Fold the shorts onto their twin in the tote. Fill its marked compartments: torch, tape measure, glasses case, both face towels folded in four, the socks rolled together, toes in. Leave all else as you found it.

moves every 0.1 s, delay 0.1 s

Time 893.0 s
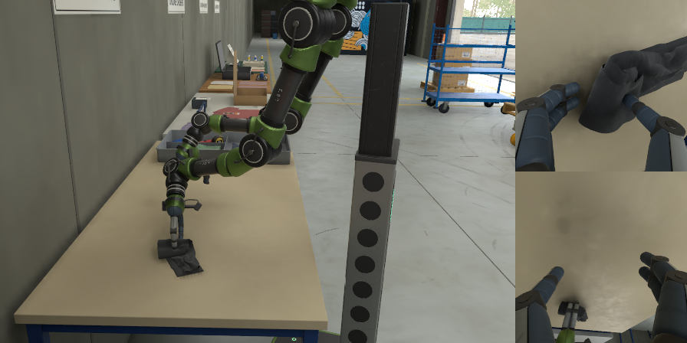C519 R437662672510597478590500543110t500436645i512563647m488563647e532598674 L435682586501597474506474404061t500540645i512462647m488462646e503599579

R501500500 Li500499500
Lt500500501
hold
L501499499t500491500i500508500m500508500
L501499498499500500500t500488500i500512500m500512500
L501499496498500500500t500488499i500512500m500512500
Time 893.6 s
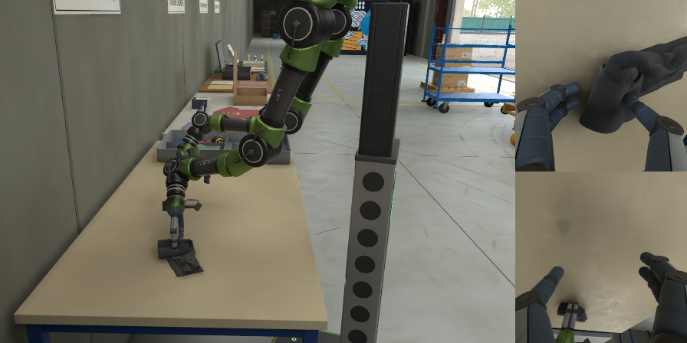C519 R437662672510597478590500543110t500436645i512563647m488563647e532598675 L436682587501596474505474404059t500539646i512463646m488463646e503599579

L501499496497500500500t500488500i500512500m500512500
L501500496496500500500t500488500i500512500m500512500
L501500496496500500500t500488500i500512500m500512500
L501500496495500500500t500488500i500512500m500512500
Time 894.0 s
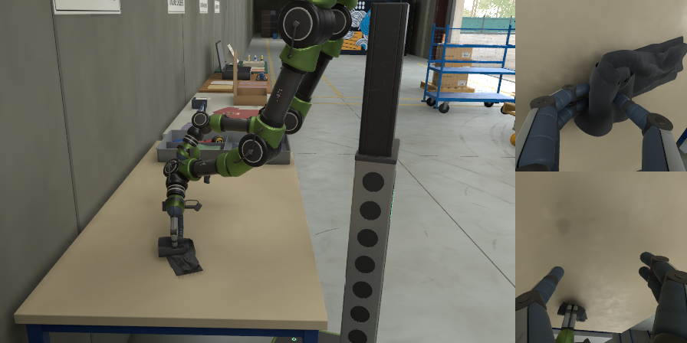C519 R437662672510597478590500543110t500436645i512563647m488563647e532598675 L436682585501596471505471405029t500524646i512478647m488478647e503599579

L501499496495500499500t500488495i500509497m500509497
L501499497495500499500t500477489i500518493m500518493
L502500497494500499500t500471484i500522490m500523490
L502500496494500499500
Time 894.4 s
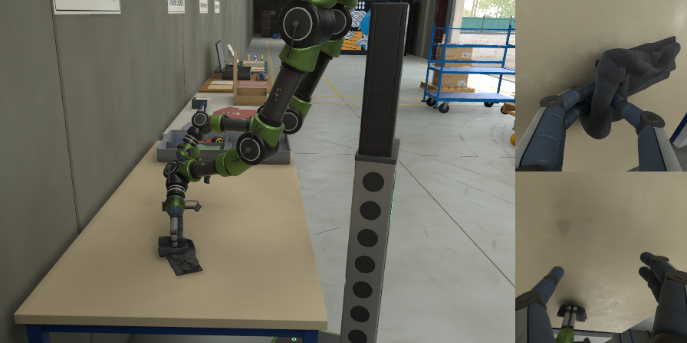C519 R437662672510597478590500543110t500436645i512563647m488563647e532598675 L435682584502594466505465406011t500515644i512487646m488487646e501598581

L502500496493500499500t500472485i500521490
L501500496492500499500m500520490
L501501496490500499500
L501501496490500499500t500473485m500520491
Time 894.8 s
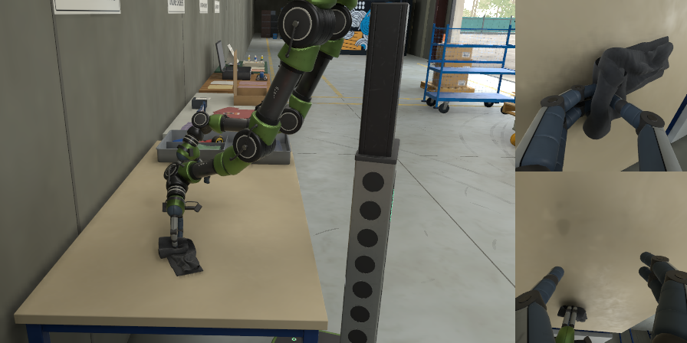C519 R437662672510597478590500543110t500436645i512563647m488563647e532598675 L436682583503591459505458409009t500514644i512488645m488489645e498597583

L501500497490500500500
L501499497492500500500t500472485
hold
hold
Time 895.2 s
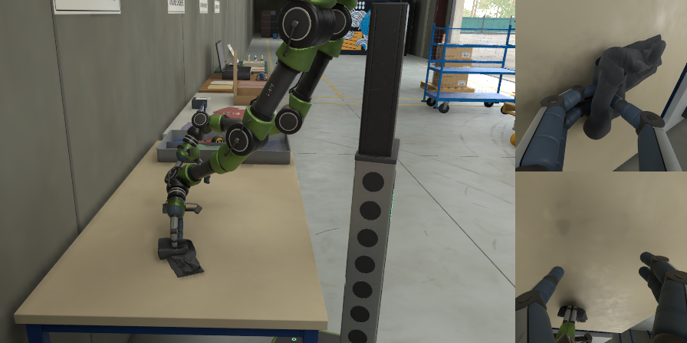C519 R437662672510597478590500543110t500436645i512563647m488563647e532598675 L436682582503586449505449414008t500514644i512488645m488489645e493593588

Li500520491
hold
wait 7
L502499498
hold
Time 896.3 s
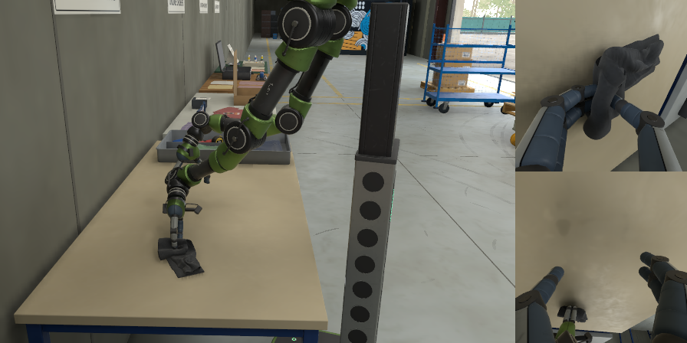C519 R437662672510597478590500543110t500436645i512563647m488563647e532598675 L436682581503585447505447415008t500514645i512488645m488489645e492592588

hold
L501499499
hold
Lm500519491
hold
L501498499501500500500
L502497499503500502500
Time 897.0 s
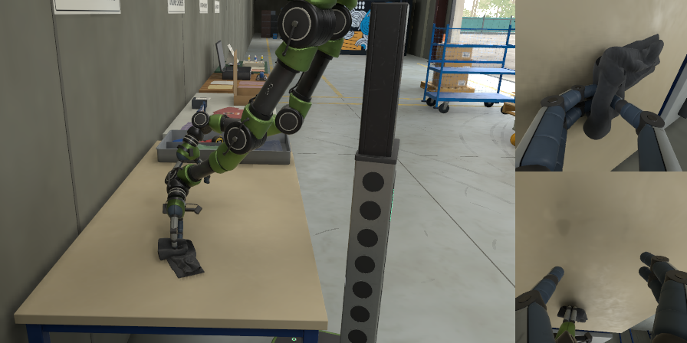C519 R437662672510597478590500543110t500436645i512563647m488563647e532598675 L436682581503585447505447415008t500514645i512488645m488489645e492593588

L502495498506500504500
L503493497509500506500
L503490497512500508500
L503489497515500509500
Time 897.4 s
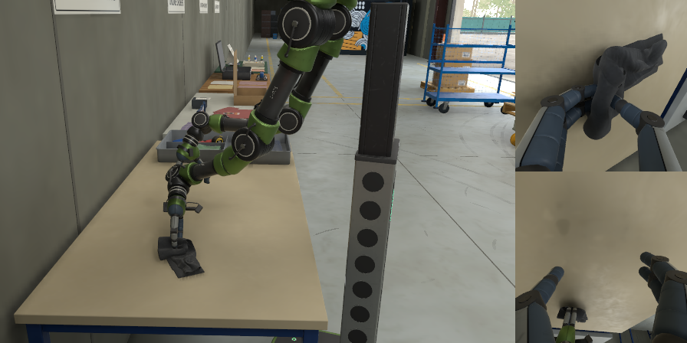C519 R437662672510597478590500543110t500436645i512563647m488563647e532598675 L436681581499589454507454412008t500514644i512488645m488489645e498596584

L503488496518500511500
L503488496519501512500
L503488497519501512500t500473485
L503488497519500512500
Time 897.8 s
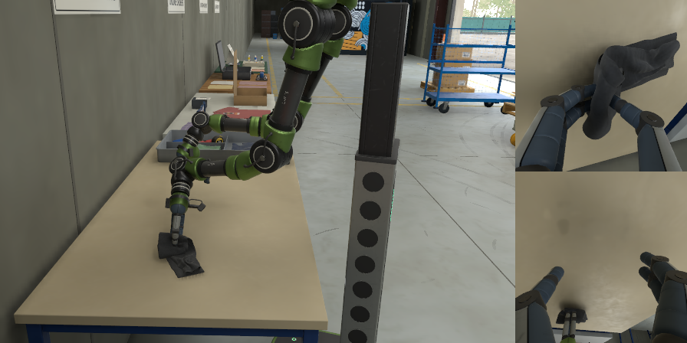C519 R437662672510597478590500543110t500436645i512563647m488563647e532598675 L436678580489596473511474404008t500514644i512488646m488488645e511602574

L502489497519500512500t500474486i500520491
L502491497520500512500m500519491
L502492497520500512500
L503493497520500512500t500475487
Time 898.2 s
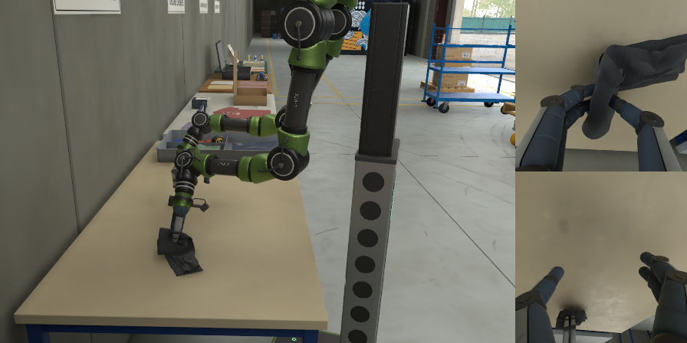C519 R437662672510597478590500543110t500436645i512563647m488563647e532598675 L436674580477597495512498401008t500513644i512487646m488488646e523605567

L503494498520500512500
L502495498519500512500
L502497498519500512500t500476488i500520491
L502497498520500512500m500519491
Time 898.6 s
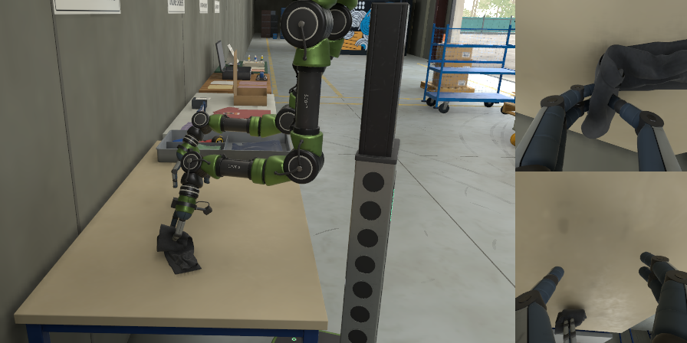C519 R437662672510597478590500543110t500436645i512563647m488563647e532598675 L436673580466592517511522403008t500512644i512487646m488487646e534605562

L502498499520500513500t500477488
L501498499520500513500t500478489i500520491
L501499499520499512500m500519491
L502500499520499512500t500479489
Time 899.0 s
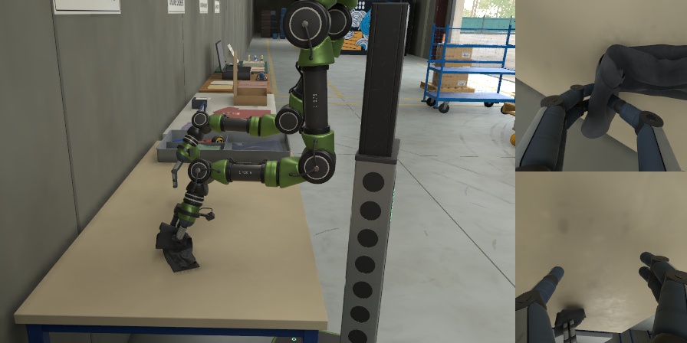C519 R437662672510597478590500543110t500436645i512563647m488563647e532598675 L436672580455581537507545411008t500512644i512486647m488487646e544605560

L502500499520500512500i500519491m500518492
L502501499520500512500t500480490
L502502499520500512500
L502503498520500512500t500480490i500520491m500519491
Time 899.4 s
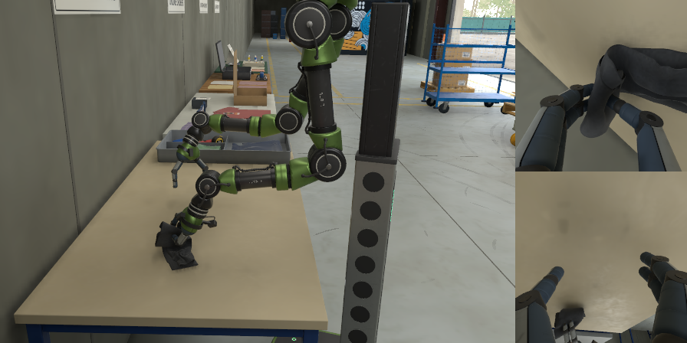C519 R437662672510597478590500543110t500436645i512563647m488563647e532598675 L436672580446564554500564424008t500511643i512486647m488487647e550604562

L502504498519499512500
L502505498518498511500
L503505496514496509500
L504505494510495505500
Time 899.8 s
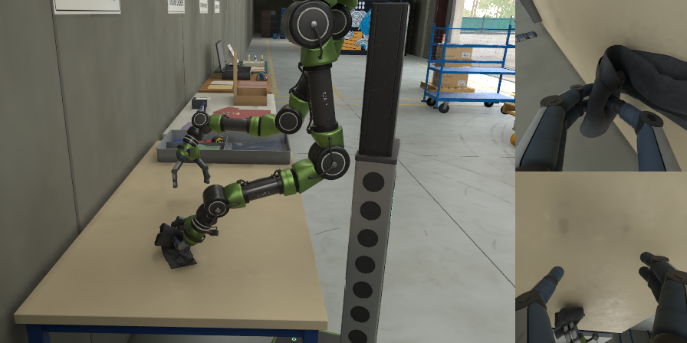C519 R437662672510597478590500543110t500436645i512563647m488563647e532598675 L437673580439544566492579439008t500511643i512485647m488487647e552603565

L506504492505494502500
L507504492503494501500
L507504492502494499500
L507505491501493498500
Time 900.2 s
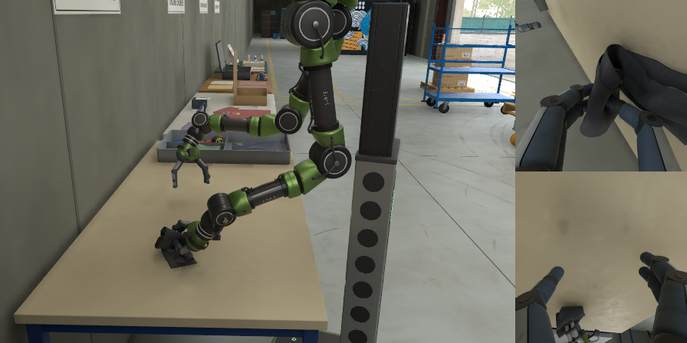C519 R437662672510597478590500543110t500436645i512563647m488563647e532598675 L438674577433538564494583444008t500511643i512485647m488487647e553603567

L506505491500492496500
L507505492499492495500
L506504492499491494500t500480490
L507504492499490493500
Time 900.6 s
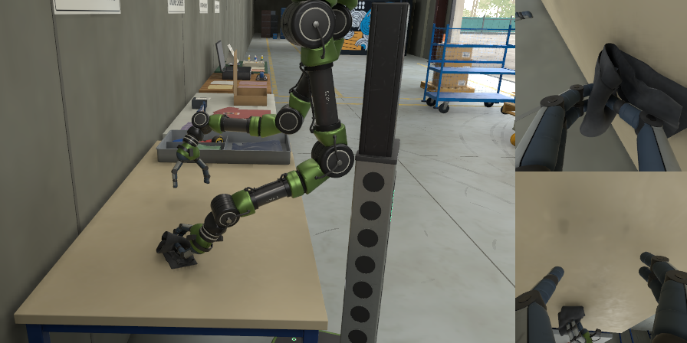C519 R437662672510597478590500543110t500436645i512563647m488563647e532598675 L439676574430541558502583444008t500511643i512486647m488487647e555602567

L506503492498490492500
L506503492498490491500
L505503493498491491500
L505503493498492492500
